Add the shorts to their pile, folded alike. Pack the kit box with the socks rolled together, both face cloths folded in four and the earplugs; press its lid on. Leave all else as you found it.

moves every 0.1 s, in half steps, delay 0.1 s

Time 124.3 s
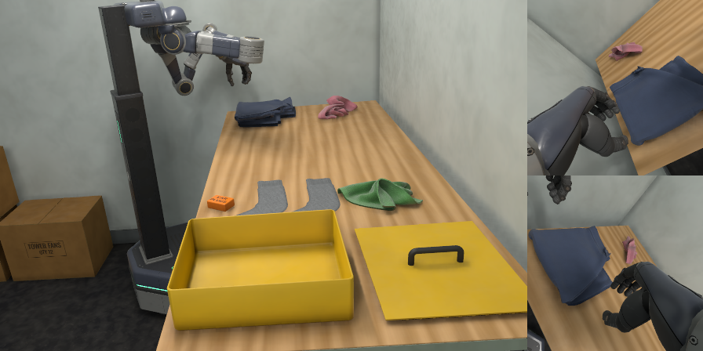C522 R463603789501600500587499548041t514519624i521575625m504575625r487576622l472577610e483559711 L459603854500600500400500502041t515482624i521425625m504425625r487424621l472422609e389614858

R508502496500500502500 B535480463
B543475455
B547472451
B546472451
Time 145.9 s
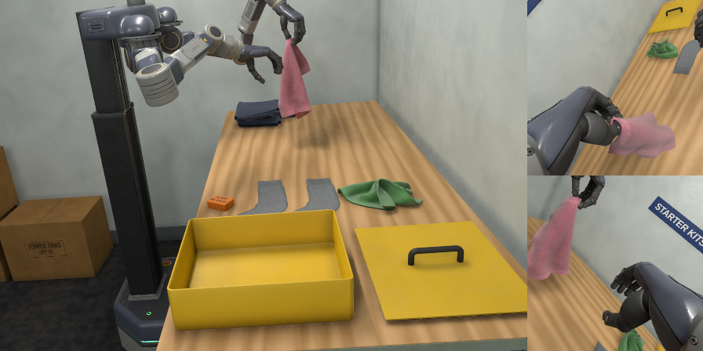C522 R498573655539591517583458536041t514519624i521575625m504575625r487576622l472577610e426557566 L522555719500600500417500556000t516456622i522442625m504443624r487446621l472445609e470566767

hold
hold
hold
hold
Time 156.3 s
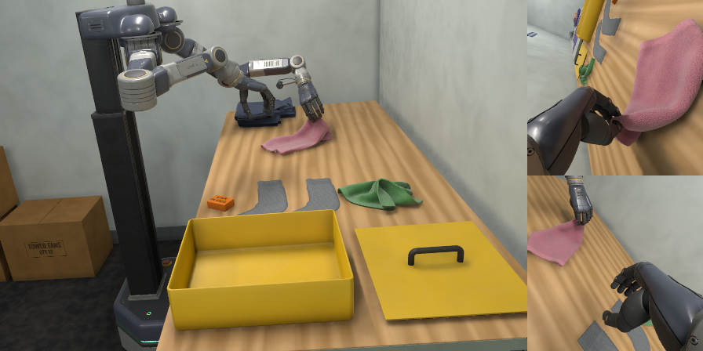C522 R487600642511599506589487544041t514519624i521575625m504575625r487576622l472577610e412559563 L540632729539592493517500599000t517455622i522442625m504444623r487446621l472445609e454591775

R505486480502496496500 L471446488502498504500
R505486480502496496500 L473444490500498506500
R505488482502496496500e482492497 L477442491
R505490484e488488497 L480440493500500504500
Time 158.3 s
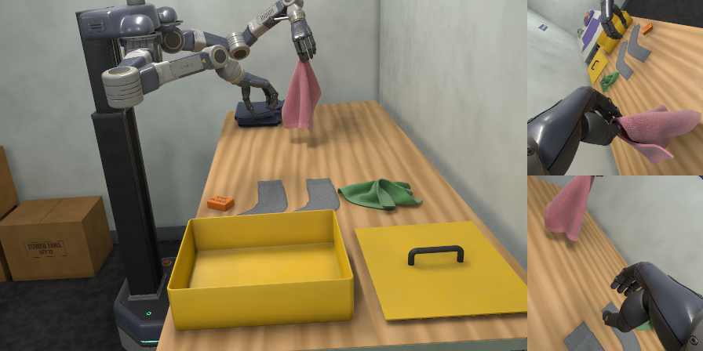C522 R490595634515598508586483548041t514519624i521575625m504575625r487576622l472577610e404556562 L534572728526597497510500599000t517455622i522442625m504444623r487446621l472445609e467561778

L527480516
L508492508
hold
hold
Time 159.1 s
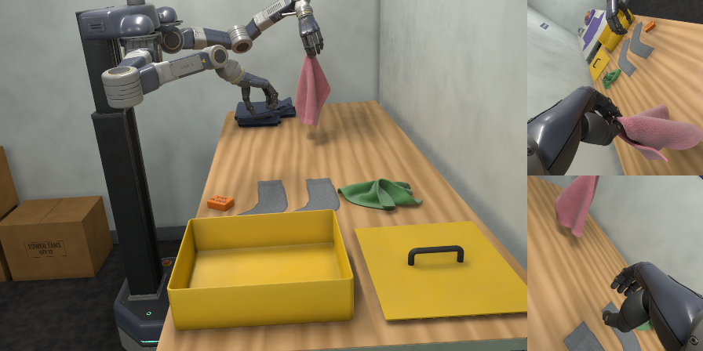C522 R490595634515598508586483548041t514519624i521575625m504575625r487576622l472577610e404556562 L540571731524597497510500599000t517455622i522442625m504444623r487446621l472445609e469556775

L482540493500500508500
L480538493500500508500
L478538493500500508500
L475538491500498506500
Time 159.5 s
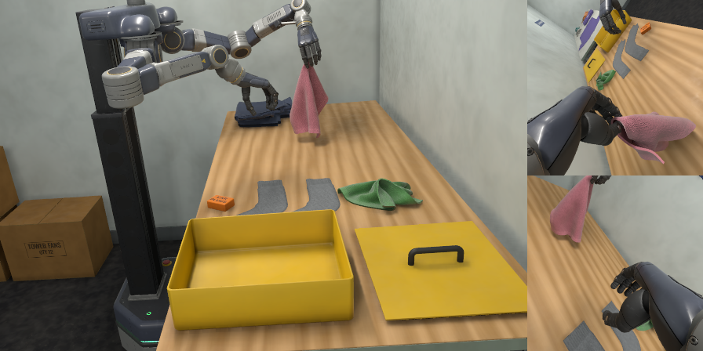C522 R490595634515598508586483548041t514519624i521575625m504575625r487576622l472577610e404556562 L537580729518598498510500599000t517455622i522442625m504444623r487446621l472445609e468562775

L473538490500498506500
L471538486500498506500
L467536486500498506500
L465536486500498506500
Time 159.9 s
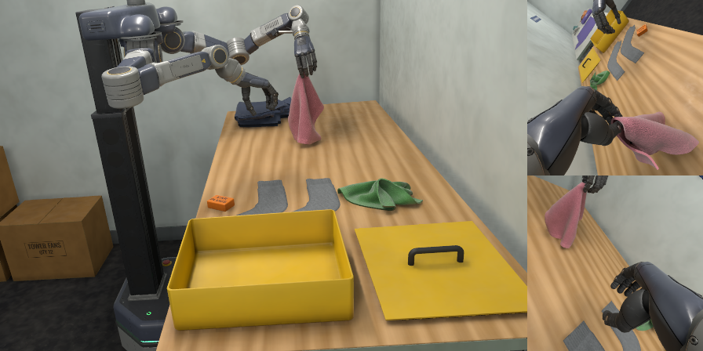C522 R490595634515598508586483548041t514519624i521575625m504575625r487576622l472577610e404556562 L531589727514599498509500600000t517455622i522442625m504444623r487446621l472445609e465569776

L463538484500498506500e484528507
L461538482500498508500
L459536482500498508500
L459536480500498506500
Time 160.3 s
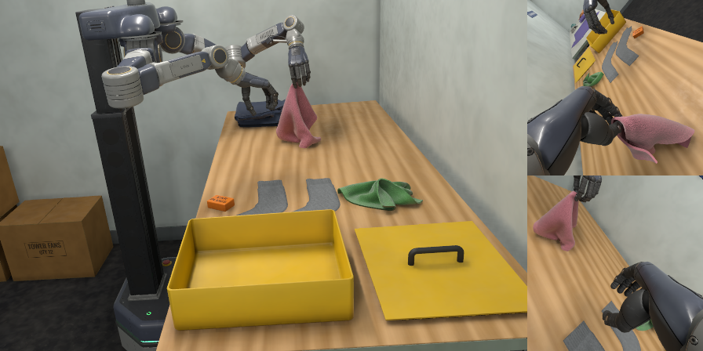C522 R490595634515598508586483548041t514519624i521575625m504575625r487576622l472577610e404556562 L524597723509600499507500600000t517455622i522442625m504444623r487446621l472445609e461576778

L457536480500498506500
L457538482500498508500
L457538482500498508500
L459538482500498506500
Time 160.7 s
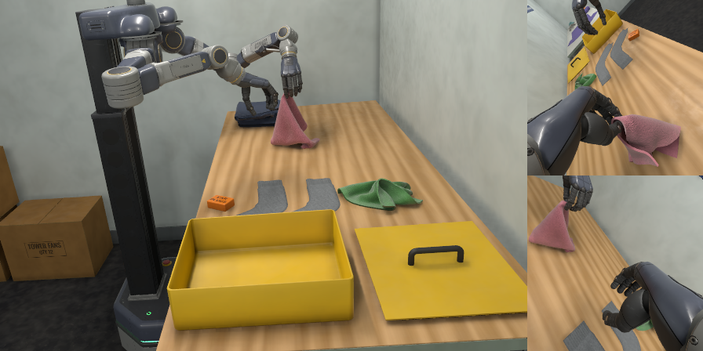C522 R490595634515598508586483548041t514519624i521575625m504575625r487576622l472577610e404556562 L515606719503600500506500600000t517455622i522442625m504444623r487446621l472445609e456585778

L461538482500498506500
L461540482500498508500
L461540484500498508500e480524499
L461540484500498508500
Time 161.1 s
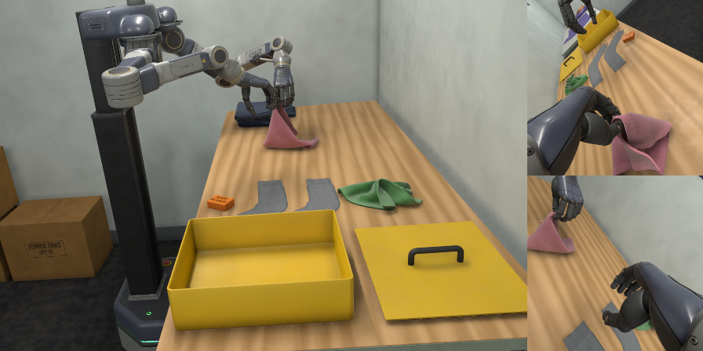C522 R490595634515598508586483548041t514519624i521575625m504575625r487576622l472577610e404556562 L506615714498600500504500600000t517455622i522442625m504444623r487446621l472445609e451592777

L463540484498496508500
L463540484498496508500
L463538484500498508500
L463538486500498508500
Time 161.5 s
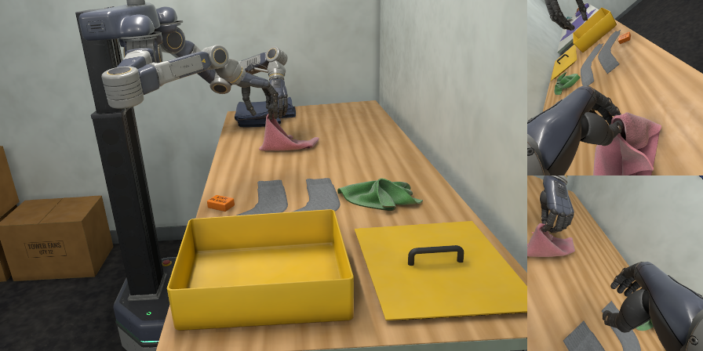C522 R490595634515598508586483548041t514519624i521575625m504575625r487576622l472577610e404556562 L498624711492600500501500600000t517455622i522442625m504444623r487446621l472445609e445598776

L475526491
L488508497500498502500
L496500500
hold
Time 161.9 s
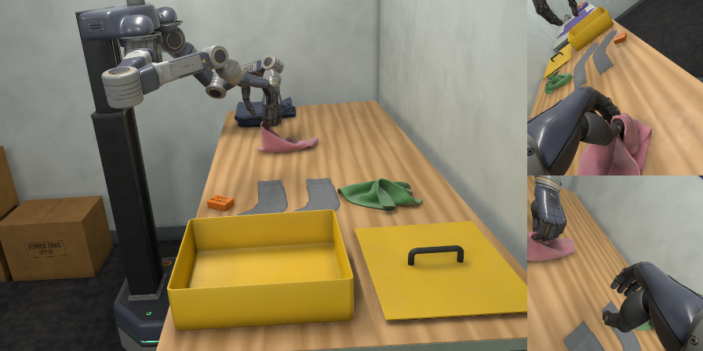C522 R490595634515598508586483548041t514519624i521575625m504575625r487576622l472577610e404556562 L492630708488599500500500600000t517455622i522442625m504444623r487446621l472445609e441602775

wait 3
L500500502
hold
hold
L484512495500500502500
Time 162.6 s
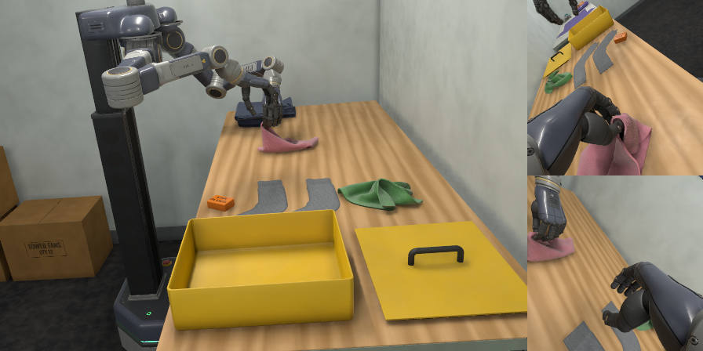C522 R490595634515598508586483548041t514519624i521575625m504575625r487576622l472577610e404556562 L493630708488599500500500600000t517455622i522442625m504444623r487446621l472445609e441602775

L469528488500498506500
L463532484500496508500
L463530484500496506500
L463528486500496506500e476516495
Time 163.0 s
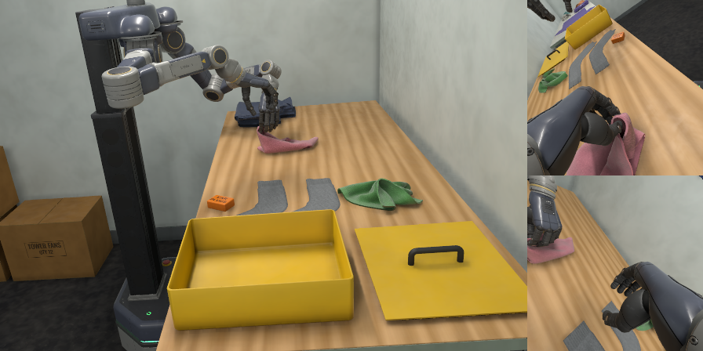C522 R490595634515598508586483548041t514519624i521575625m504575625r487576622l472577610e404556562 L488635706484599500498500600000t517455622i522442625m504444623r487446621l472445609e438605773

L463526486498496508500
L465524486498496508500
L465522488500496508500
L465520488500496508500
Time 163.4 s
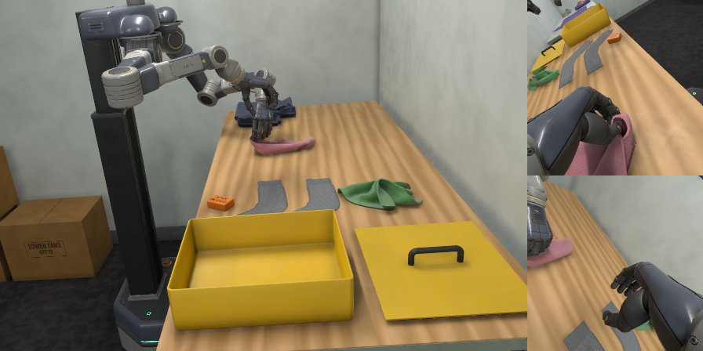C522 R490595634515598508586483548041t514519624i521575625m504575625r487576622l472577610e404556562 L480641702479598499495500600000t517455622i522442625m504444623r487446621l472445609e432609772

L467518488498496506500
L480510493498498504500
L492502498500500502500
hold
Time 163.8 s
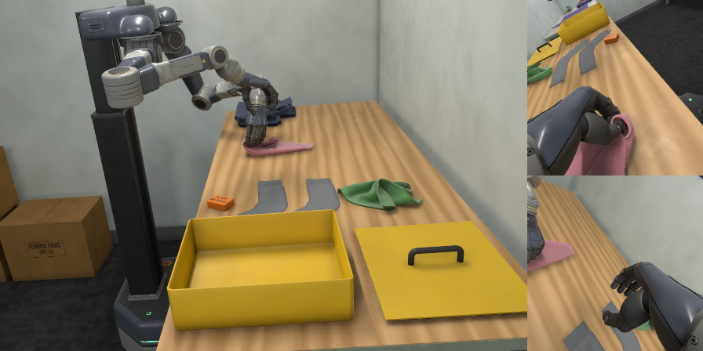C522 R490595634515598508586483548041t514519624i521575625m504575625r487576622l472577610e405556562 L474644700474597498493500600000t517455622i522442625m504444623r487446621l472445609e426612770

hold
hold
hold
L498498502500500498500t500490496m500501500
Lt500491497i499509497
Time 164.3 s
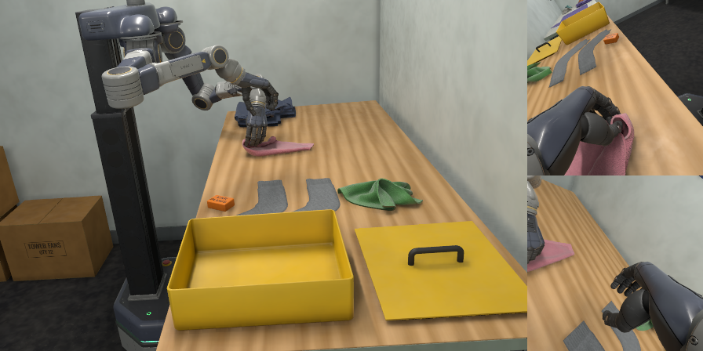C522 R490595634515598508586483548041t514519624i521575625m504575625r487576622l472577610e405556562 L474644700474597498493500600000t517455622i522442625m504444623r487446621l472445609e427612770

L498498502500500498500t500496499i499507498m500499501r500499500l500498500
Lt499506501i499501499m500496501r500494500l500494500
L498498500500500498500t498513502i499496500m500493502r500491500l500493500
L498498500500500496500m500495502r500493500l500494500
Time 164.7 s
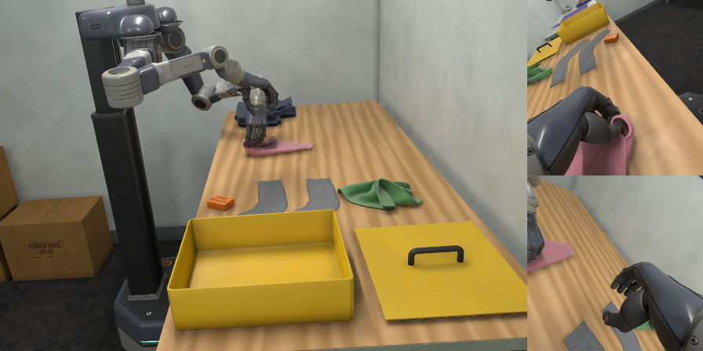C522 R490595634515598508586483548041t514519624i521575625m504575625r487576622l472577610e405556562 L474644700475597498493500600000t516457622i522442626m504443624r487444621l472442609e426612770

Lt499513501i500492500m500494501r500492500l500492500
L498498502500500498500t500506501i500496500m500497500r500496500l500495500
L498498502500500498500t500507501i500494500m500494500r500494500l500493500
L498498502500500498500t500503500i500497500m500496500l500496500
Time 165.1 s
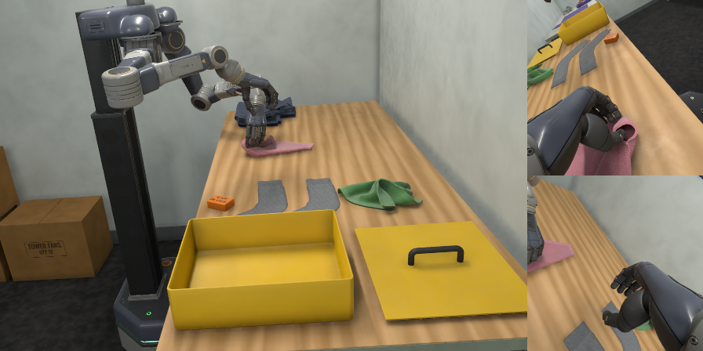C522 R490595634515598508586483548041t514519624i521575625m504575625r487576622l472577610e405556562 L474644700477597498493500600021t515471624i521435625m504435625r487435621l472433609e426613769

L498498502500500496500t500506500i500494500m500494500r500494500l500494500
L496494500t500502500i500498500m500498500r500498500l500498500
L496474502502496494500t500504500i500496500m500496500r500496500l500496500
L496454504501492488500t500503500i500497500m500497500
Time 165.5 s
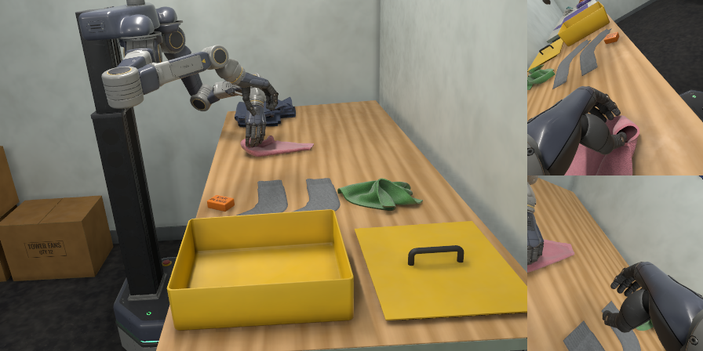C522 R490595634515598508586483548041t514519624i521575625m504575625r487576622l472577610e405556562 L474643700479598498493500600032t515477624i521430625m504430625r487429621l472427609e425613769

L496446506501490486500t500504500i500496500m500496500r500496500l500496500
R498498502 L494448506501488486500i500497500e497498510
L497452510501484490500t501502500m500498500r500498500e497498510
L501458512502478494500
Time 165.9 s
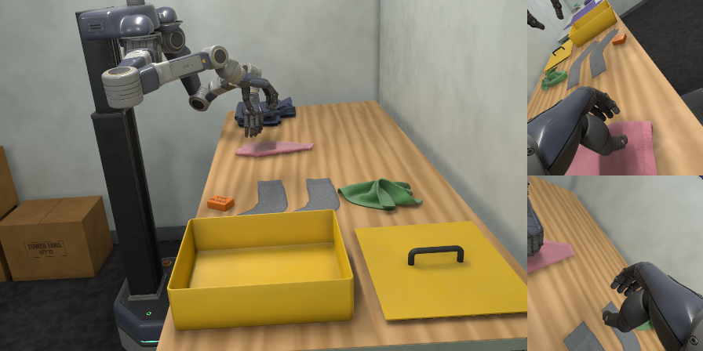C522 R490595634515598508586483548041t514519624i521575625m504575625r487576622l472577610e405556562 L474633701489599498485500599040t514480624i521426625m504426625r487425621l472423609e423613771

L503462516502474496500
L505464520502472498500t500501500
L509464525502470498500
L512464531502468498500
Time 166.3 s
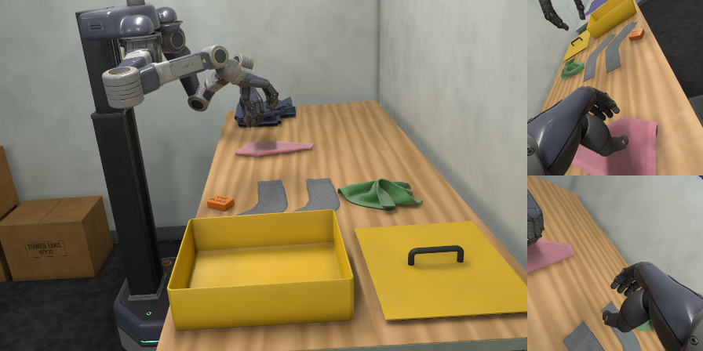C522 R490595634515598508586483548041t514519624i521575625m504575625r487576622l472577610e405556562 L475624704493600498467500594041t515481624i521425625m504425625r487424621l472423609e421613771

L516466535502468498500
L520468539504470498500
L523470545504470498500
L525472549502470498500
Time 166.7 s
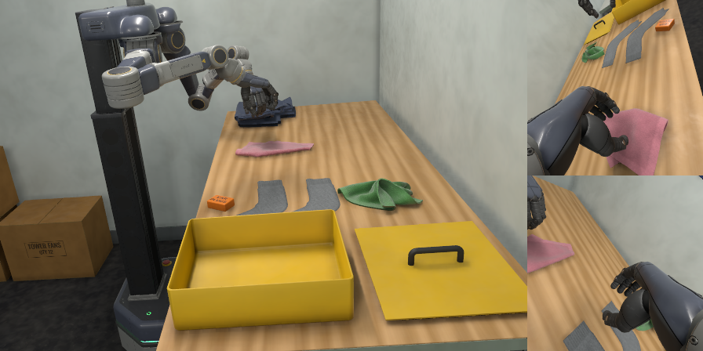C522 R490595634515598508586483548041t514519624i521575625m504575625r487576622l472577610e405556562 L479617711495600498445499584042t515482624i521425625m504425625r487424621l472423609e422612773

L527474551502470496500
L527478555502470496500
L529482556502470498500
L531486556502472498500e503486520
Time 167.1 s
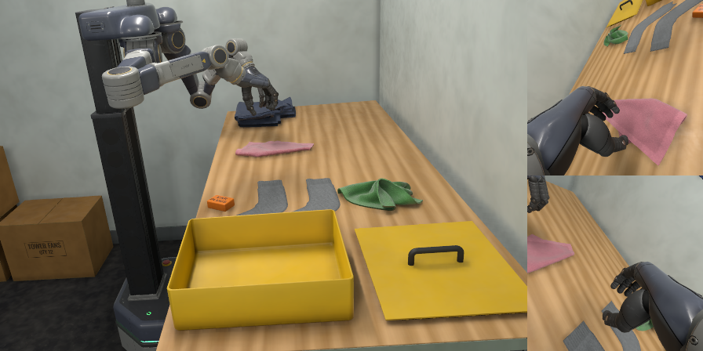C522 R490595634515598508586483548041t514519624i521575625m504575625r487576622l472577610e405556562 L485611723498600499427499569042t515482624i521425625m504425625r487424621l472423609e422611775

L533488556502474498500
L531492558502476498500
L531494556502476498500
L529496552502478498500
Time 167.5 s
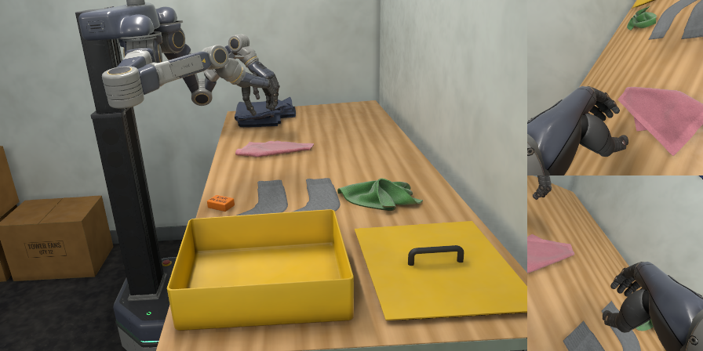C522 R490595635515598508586483548041t514519624i521575625m504575625r487576622l472577610e405556562 L492609735499600499415499552042t515482624i521425625m504425625r487424621l472423609e422609779

L516498531
L503498510500496498500
hold
L498500500
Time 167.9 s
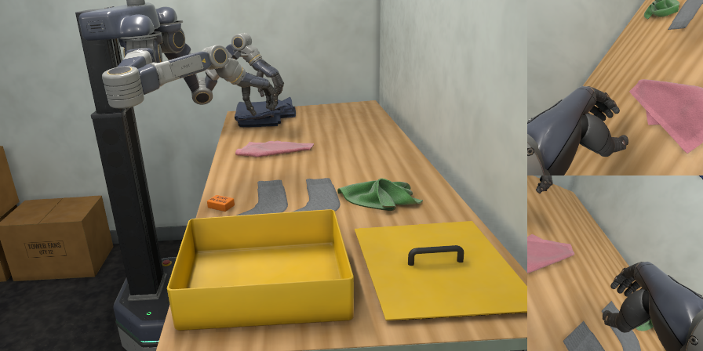C522 R490595635515598508586483548041t514519624i521575625m504575625r487576622l472577610e405556562 L497608742500600500410500543042t515482624i521425625m504425625r487424621l472423609e422608780

R500500504 L498500498
R511502523500498502500 L490504495500506500500
R523506545498498504500t501501500 L481508489500510500500t500499500m500501500r500501500
R527508555t501500500i500499500 L477512487500512500500
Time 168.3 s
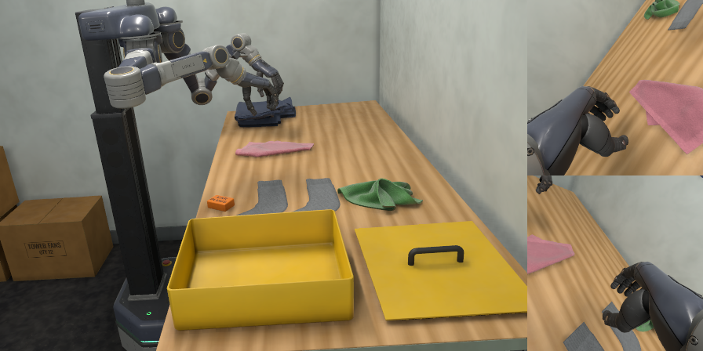C522 R491596637515599508586483549041t514519624i521575625m504575625r487576622l472577610e408556562 L496608742500600500411500545042t515482624i521425625m504425625r487424621l472423609e422609780

R529510558498498502500t500501500i500501500r500499500 L475512485500514500500t500498500i500501500
R529510558498496502500i500499500m500499500 L475514485500514500500t500499500
R527512559498496504500i500501500m500501500l500499500e584498531 L475514485498514500500t500499500l500501500
R530516560498498504500t500505500i500497500m500499500e582498535 L475516485498516498500
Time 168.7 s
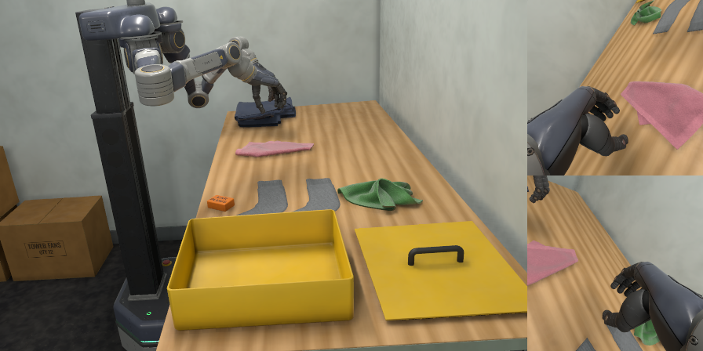C522 R498598649512599507585486550040t515520624i521575625m504575625r488575622l472577610e426557566 L491611738500600500415500553040t515480624i521426625m504426625r487425621l472423609e417611777

R532518560496498502500t500500501i500499500r500499500e578504540 L475518485500516498500t500499500m500501500r500501500
R530522560496498502500t500504500i500498500e573508544 L475520487500516500500i500501500
R530524560498496502500t500499500i500501500m500501500l500499500e567510548 L477522487498516500500
R529526558498496504500i500499500m500499500e561510549 L477522485498516500500
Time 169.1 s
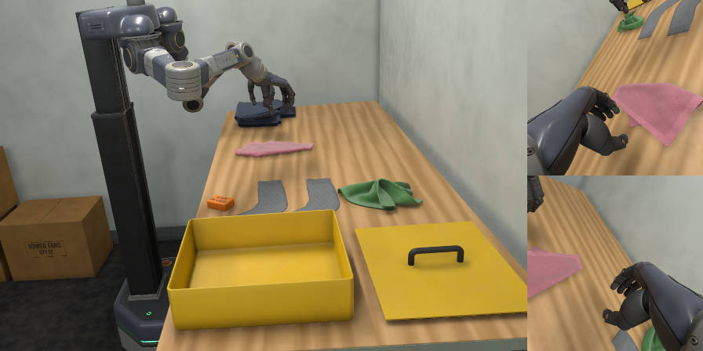C522 R505602662509600505585490552037t515522625i521574625m504574625r488574622l472577610e443557575 L486616735501600499422501563038t515480624i521426625m504426625r487426621l472424609e412614773

R529528558498498504500t500498500r500499500e557510551 L477522487500518500500r500501500l501501500
R527532557498498502500 L479524487500518500500i500501500m500501500e479508483
R527534557496496502500t500501500i500501500m500501500 L481528489500518500500t500499500i500501500r500501500e479510481
R527534555496496504500t501500500i500499500m500499500 L481528489498516498500l500501500e479510477
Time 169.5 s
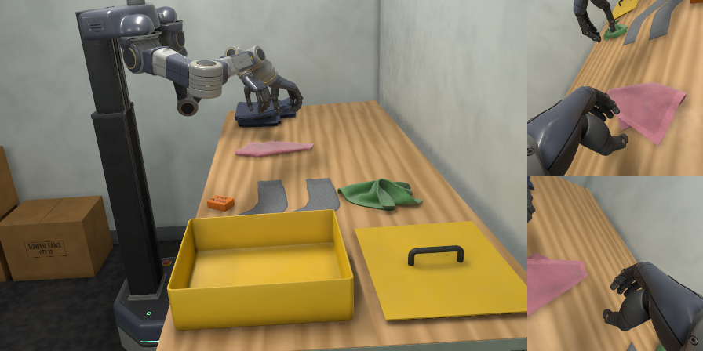C522 R511609675505600503584494554037t515521624i521573625m504573625r488573622l472576610e456560586 L482621732501600499431502573038t515480625i521427625m504427625r487427621l473424609e407617767

R525536555498496504500t500501500i500501500m500501500r500499500l500499500 L483528491498516498500r500501500e481510475
R525538551498498502500t500505499i500498500m500499500 L486528493500518500500m500501500e487508475
R525538549498498502500t500501500i500499500m500498500 L486530493500518500500l500501500e489506477
R523540547498496504500t500504499i500498500m500499500 L488530493500518500500t499499500i500501500
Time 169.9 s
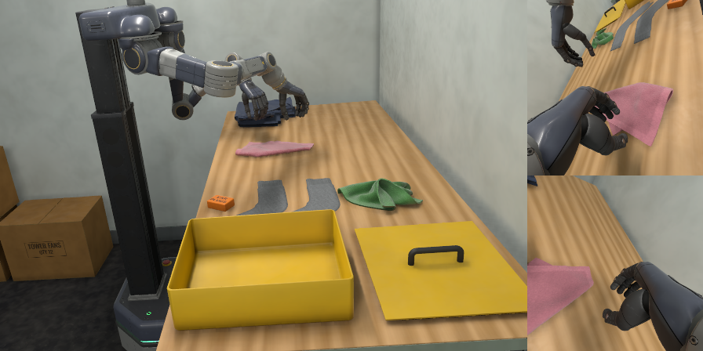C522 R517618687502600501582498557035t515523624i521573625m504574625r488573622l472575610e465562598 L479627730501600498442503581036t516479625i521428625m504428625r487427621l473425609e402619761

R521542547498496504500t500498500m500499500l501499500 L490530495500518500500i500501500r500501500
R521540545498498502500 L492528496498516500500t500494499i500502500m500502500
R518540541496498502500t500498500i500501500m500501500r500499500 L492530496498516500500t500499500i500500501m500501500l500501500
R516540539496498502500t500504500i500499500m500499500 L494530498500514498500i500501500
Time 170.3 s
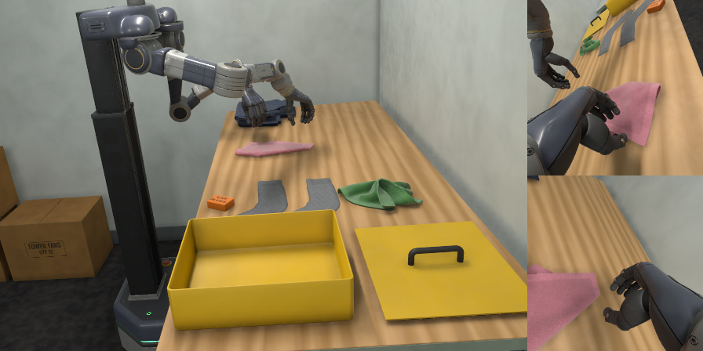C522 R523627697498600499581502559033t515523624i521571625m504572625r488572622l473574610e470566611 L477634729501600497453503588033t515477624i521429625m504429625r488428621l473426609e400620758

R516538537498498504500t500499500i500501500m500501500e511510551 L496528498500510498500
R514538533500498502500t500505500i500497500m500498500e509510548 L498528498500506500500
R514540529500498500500t500498500i500500501m500499500 L498530500
R512544527 L498532500
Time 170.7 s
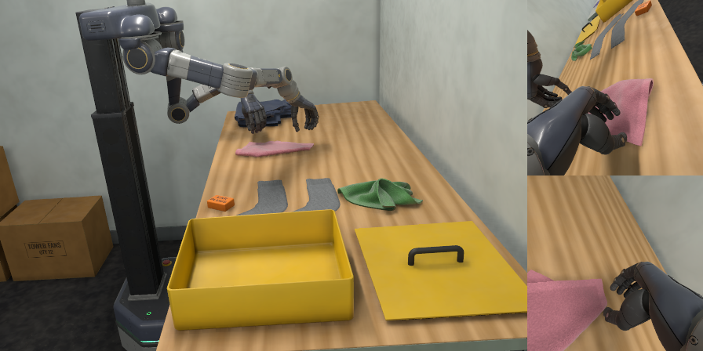C522 R526636706496600497580505560032t515524624i521571625m504572625r488572621l473574610e472569622 L477641729501600496460504592032t515477624i521430625m504429625r488429621l473427609e399621754

R509546525i500501500 L498532498i500499500
R507546522 L498530498
R505542518 L496526498
R503524510 L496516498
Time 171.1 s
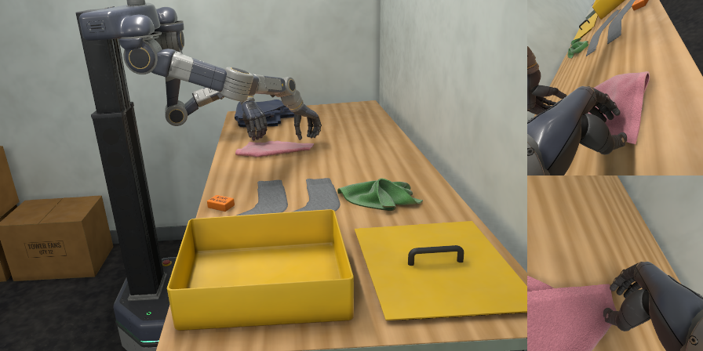C522 R529647711495600496579506561033t515523624i521571626m504571625r488571621l473574610e472574631 L477648729501600496460504592033t515477624i521429625m504429625r488429621l473427609e398622746

hold
R500498498
L496498500
hold
hold
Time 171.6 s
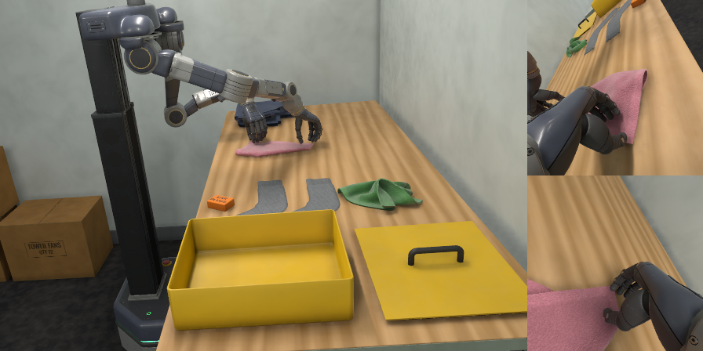C522 R530650713496600497579505560033t515523624i521571625m504571625r488571621l473574610e471576634 L476650729501600497460504592033t515477624i521429625m504429625r488429621l473427609e398622742

hold
L496500498
hold
hold
hold
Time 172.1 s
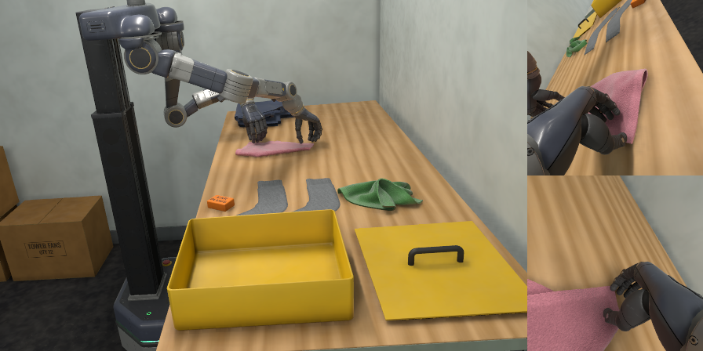C522 R530650713496600497579505560033t515523624i521571625m504571625r488571621l473574610e471576634 L476650729501600497460504592033t515477624i521429625m504429625r488429621l473427609e398622741

R498506498 L496506498
R498512498 L496514498
R498516500 L498516498
R498514500 L498514498e498498496
